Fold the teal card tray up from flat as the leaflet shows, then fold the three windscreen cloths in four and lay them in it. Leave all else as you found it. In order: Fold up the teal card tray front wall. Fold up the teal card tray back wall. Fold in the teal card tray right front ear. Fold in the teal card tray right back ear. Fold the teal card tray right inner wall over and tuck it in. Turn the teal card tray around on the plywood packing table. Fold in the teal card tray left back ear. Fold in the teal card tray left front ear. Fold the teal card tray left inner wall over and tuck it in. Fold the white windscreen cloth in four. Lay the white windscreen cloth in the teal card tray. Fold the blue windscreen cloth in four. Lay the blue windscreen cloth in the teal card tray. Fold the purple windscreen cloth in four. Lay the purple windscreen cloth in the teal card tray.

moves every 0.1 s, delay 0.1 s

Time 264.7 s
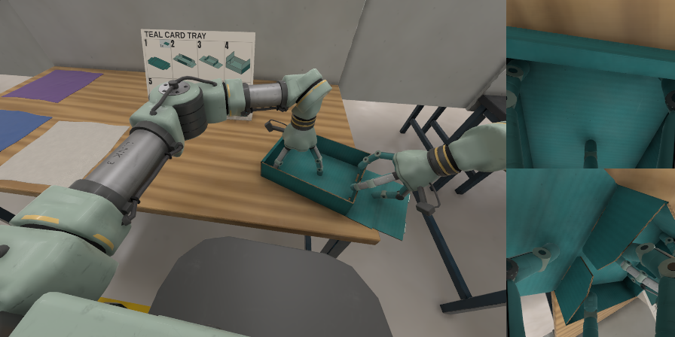C548 R578602333451582530430442542080t500452646i541524647m459524647e645547256 L535611358500600500489500599142t500582646i571459647m429459647e468550334 E510548

R497492501501500501500
R498487502502500503500
R500483500503500506500 Lt500497501
R508483495504500507500
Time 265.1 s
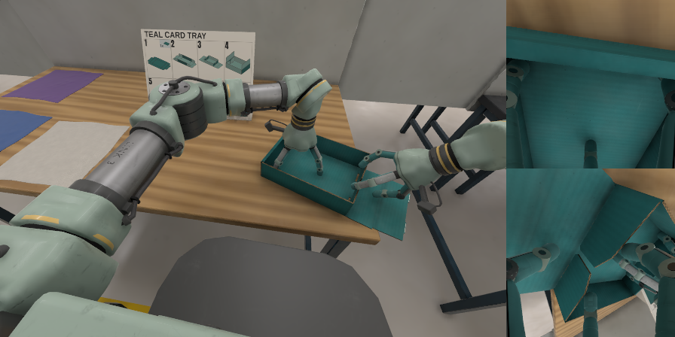C548 R578600333449581531431441541080t500452646i541524647m459524647e645547255 L535611358500600500489500599142t500582646i571459647m429459647e468550334 E510548

R516486490505500508500 Lm504502501
R523491485506500508500 Lt500496502
R526494483506500509500
R526497483506500510500
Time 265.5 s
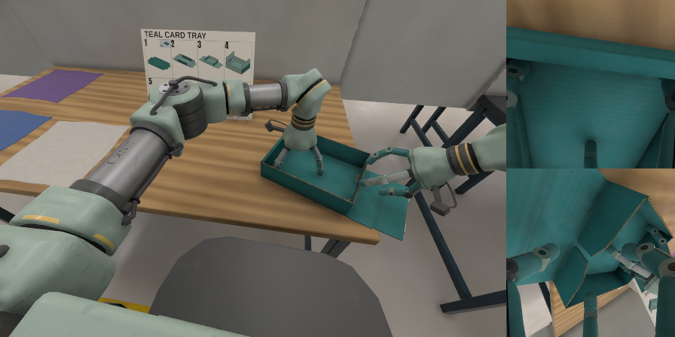C548 R583596330443575535436433538080t500452646i541524647m459524647e648548246 L535611358500600500489500599142t500582646i571459647m429459646e468550334 E510548

R524499484506500510500 Lt500495502
R520500487505500508500
R514500490504500506500
R508499494
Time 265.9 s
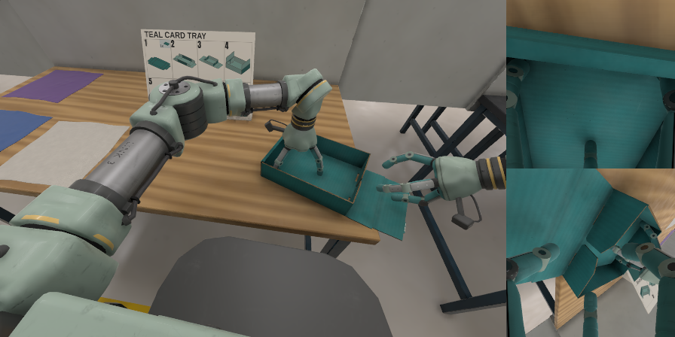C548 R590595326436566539443425534080t500452646i541524647m459524647e649550236 L535611358500600500489500599142t500582647i571459647m429459646e468550335 E510548

hold
hold
hold
hold
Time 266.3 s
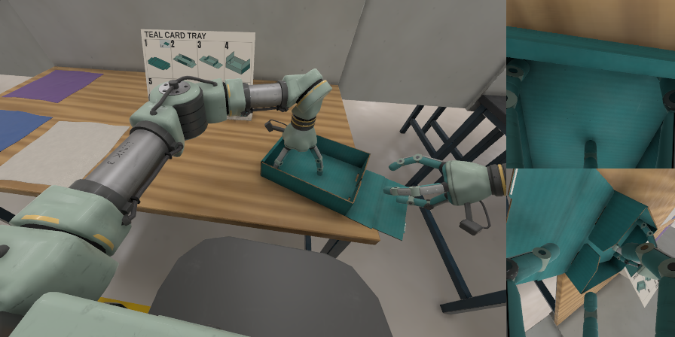C548 R591595325435564540445423533080t500452646i541524647m459524647e650550235 L535611358500600500489500599142t500582647i571459647m429459646e468550335 E510548

R503499498501500501500 Lt500496501m504502502
R508500495502500503500
R516501489504500507500
R523503484505500510500 Lt500496502
R528505481507500512500 Lm505502503
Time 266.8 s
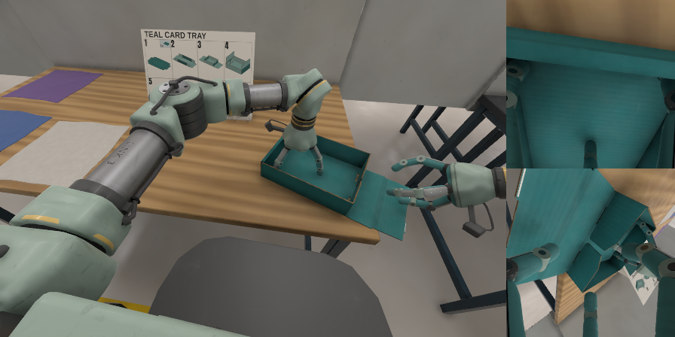C548 R594595323432561541448421531080t500452646i541524647m459524647e650551230 L535611358500600500489500599142t500582646i571459647m429459646e468550334 E510548

R530507481508500513500
R529511481510500515500
R527516482511500518500
R526523483513500519500
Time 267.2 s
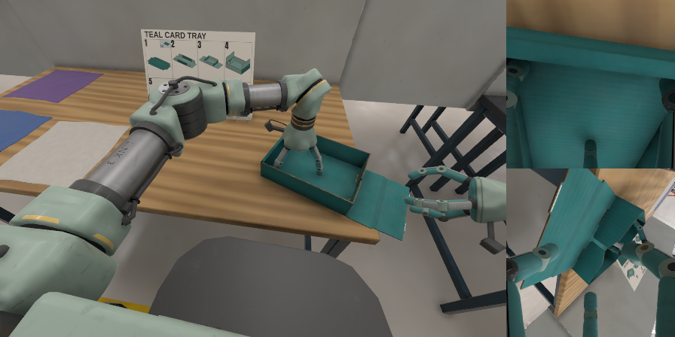C548 R603598318424547545460412525080t500452646i541524647m459524647e650552223 L535611358500600500489500599142t500582647i571459647m429459647e468550335 E510548

R525530485514500521500 Lm504502501
R522535488514501521500
R517538491514501521500 Lt500497501
R510538494514501521500
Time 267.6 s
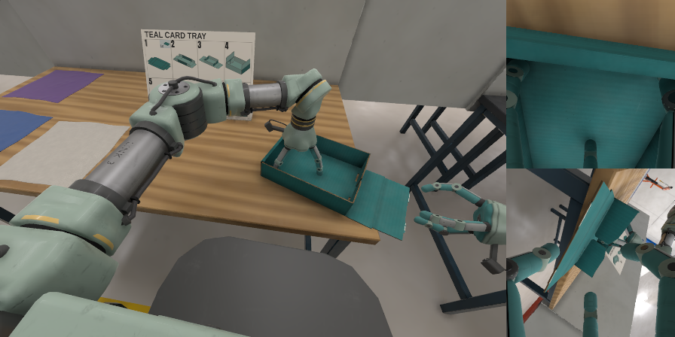C548 R610606314416524549480403513080t500452646i541524647m459524647e650557226 L535611358500600500489500599142t500582647i571459647m429459647e468550335 E510548

R504539498514501521500e492543540 Li494502502
R498538501515501521500
R494537504514501521500
R490530506513501518500 Lt500497501
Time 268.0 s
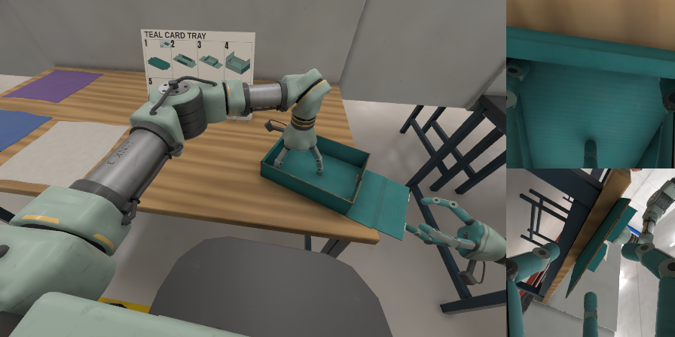C548 R612617313414498551502400499080t500452646i541524647m459524647e647570237 L535611358500600500489500599142t500582647i571459646m429459647e468550335 E510548

R485521508510501515500
R478512512508501511500
R473506516505500508500 Li494503503
R473502516503500505500 Lt500498501
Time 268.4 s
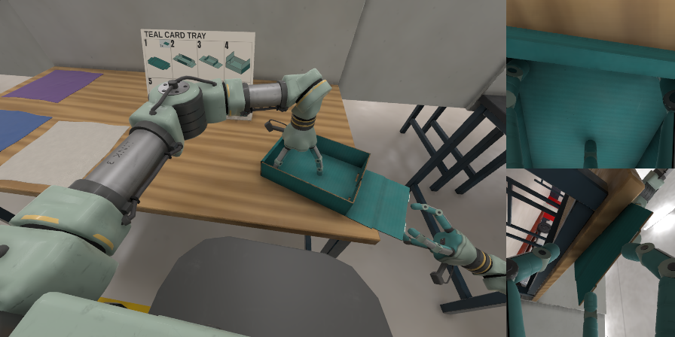C548 R607624315417479551518402488080t500452646i541524647m459524647e641582244 L535611358500600500489500599142t500582647i571459646m429459647e468550335 E510548

R477500513502500503500
R485499508
hold
hold
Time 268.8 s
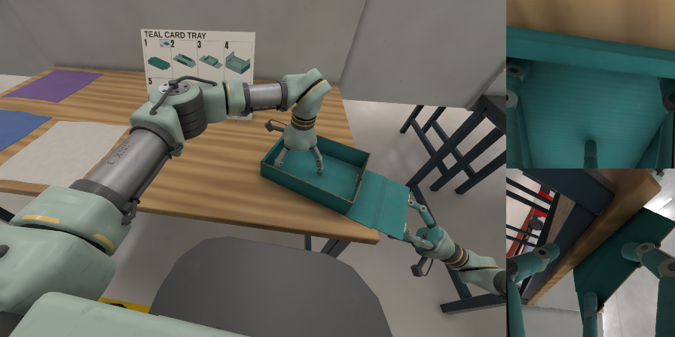C548 R601624319417474550522403486080t500452646i541524647m459524647e640584247 L535611358500600500489500599142t500582647i571459647m429459647e468549335 E510548

hold
Li494502502m504502501
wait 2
R498497500
R498495501 Lm504502502
R498491501
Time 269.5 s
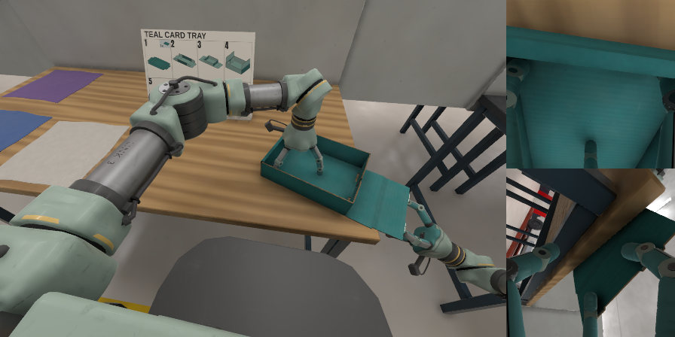C548 R601624320417474550522403486080t500452646i541524647m459524647e640584247 L535611358500600500489500599142t500583647i571459646m429459646e468549335 E510548

R498488501
R498485500 Lt500498500
R498483500 Lm504502502
R498482500
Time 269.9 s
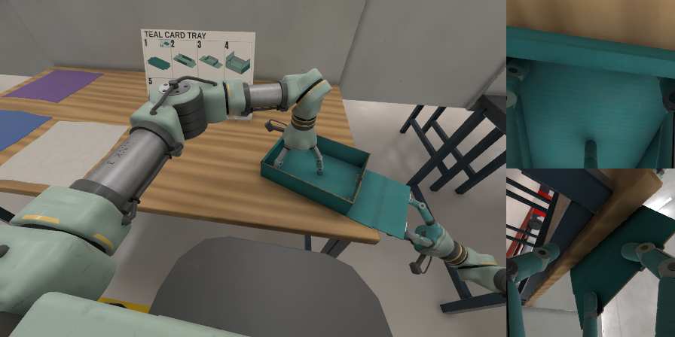C548 R600621320417474550522403486080t500452646i541524647m459524647e642582245 L535611358500600500489500599142t500582646i571459646m429459646e468550335 E510548

R499482500 Lt500498501i494501503
R498482500
R498482501500500501500 Lm504502502
R497482501m500501500
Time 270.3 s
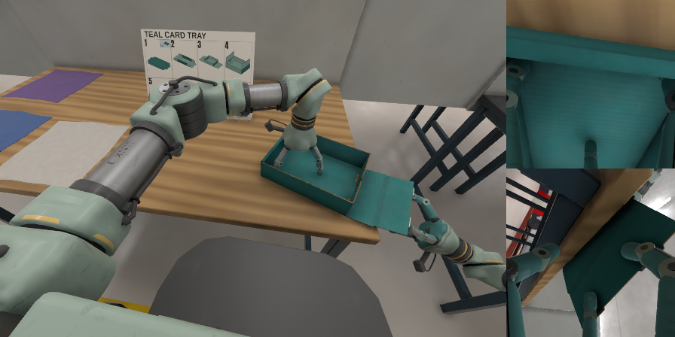C548 R600616320417474550522403486080t500452646i542523647m459523647e643578243 L535611358500600500489500599142t500582646i571459647m429459646e468549334 E510548

R495482502501500501500m500502500
R494482503501500501500 Li494501502
R494482503 Lt500497501
R493483503i500502499 Li494501501
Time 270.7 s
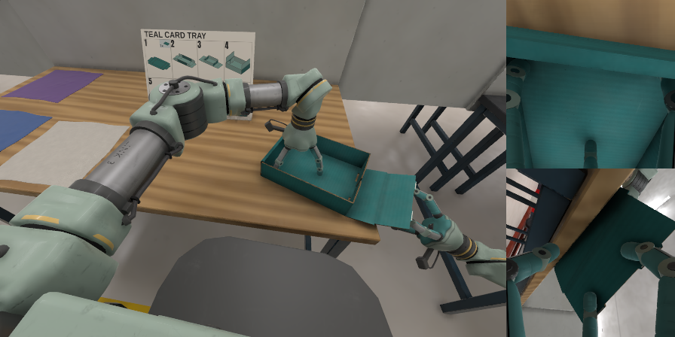C548 R599611321418473550523404486079t500452646i542523647m459523647e644576242 L535611358500600500489500599142t500582646i571459647m429459647e468549334 E510548

R493483503m499503499
R492483504
R492484505e502491503 Lm504502502
R491484505
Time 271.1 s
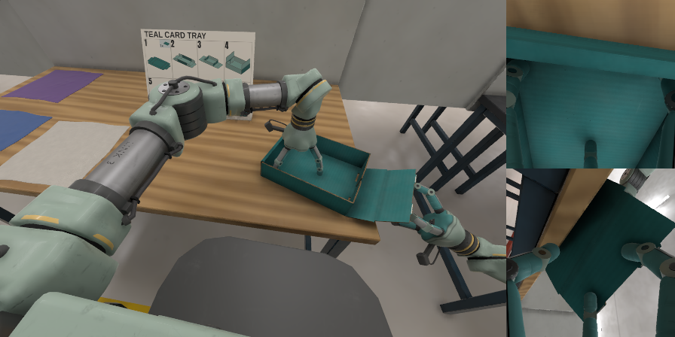C548 R597607322418473550523404486080t500452646i541524646m458524646e645573241 L535611358500600500489500599142t500582646i571459646m429459647e468550335 E510548

R490485505i500501501m499502501 Lt500496502
R490485505
R489486505
R489487506
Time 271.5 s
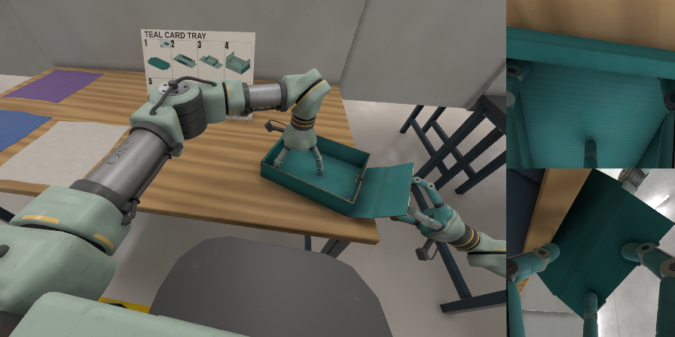C548 R595603323418473550523404485081t500452646i541525647m458524646e646571241 L535611358500600500489500599142t500582647i571459646m429459647e468550335 E510548

R488487507 Li494502503
R488488507m500501500
R488488507499500498500i501500500
R488489507
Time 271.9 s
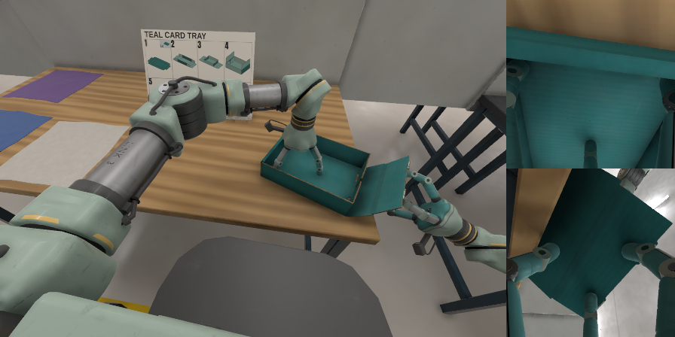C548 R592599325418473550523404485081t500452646i541525647m458525647e646570242 L535611358500600500489500599142t500582647i571459647m429459647e468550335 E510548

R487489507498500496500m500501500
R487489507497500494500
R486489508495500492500 Lt500497501
R486489508492500488500
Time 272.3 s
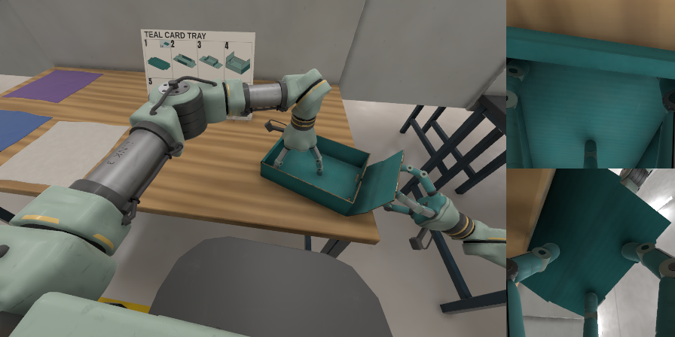C548 R588596327417477551519403488081t500452646i542525647m458525646e647567241 L535611358500600500489500599142t500582647i571459647m429459647e468550335 E510548

R485488508490499485500m501500501
R486489508489499482500i500499500
R486489507488500481500
R486491508488500480500m501499500
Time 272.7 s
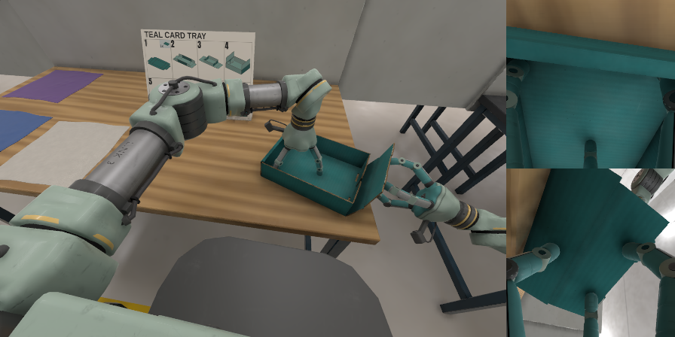C548 R584594329414495551505400497081t500452646i542524647m458525647e648561240 L535611358500600500489500599142t500582647i571459647m429459647e468550335 E510548

R486492508488500480500
R485494509488500480500i499500500m501498499
R485495509488500480500
R484495509488501481500
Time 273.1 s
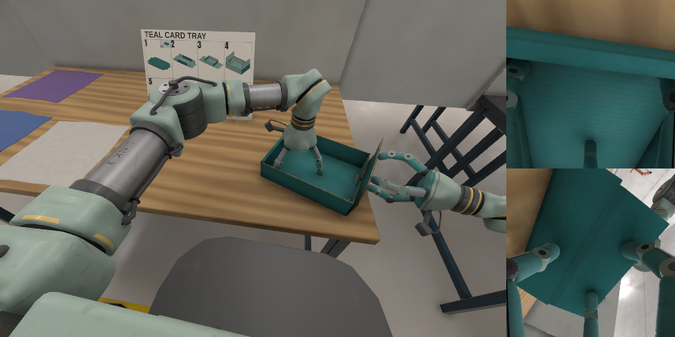C548 R580593332416518551484402509081t500452646i542524647m458525647e649554240 L535611358500600500489500599142t500582647i571459647m429459647e468550335 E510548

R485495509489501482500 Lt500498501m504502501
R488496508490501485500m501499500
R490497506493500489500
R493498504495500493500 Li493502502
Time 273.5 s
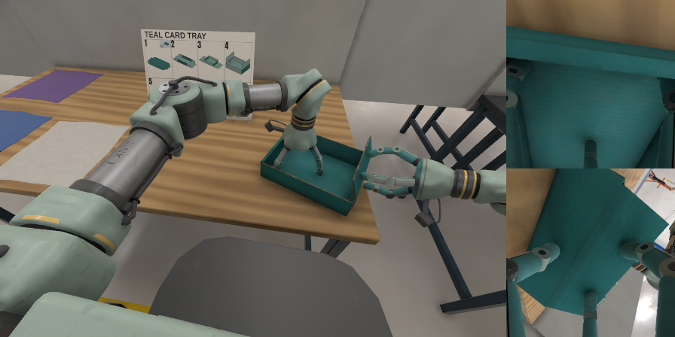C548 R577592334421538548467408519079t500452646i542522646m459523646e648546245 L535611358500600500489500599142t500582647i571459647m429459646e468550335 E510548

Ri499502500
hold
Ri499502500m500501500
Ri500502500m499501501 Lm504502502
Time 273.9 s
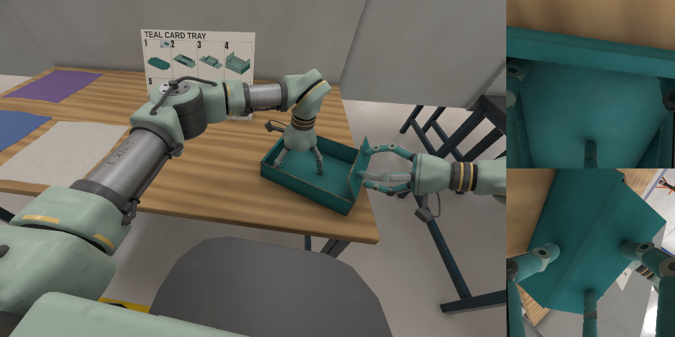C548 R576592335423543547463410522079t500452646i542523646m459523646e648544246 L535611358500600500489500599142t500583647i571459646m429459646e468550335 E510548

Li493502503
Rm499502501
R498500501499500499500
R498500501498500497500 Lm504502502
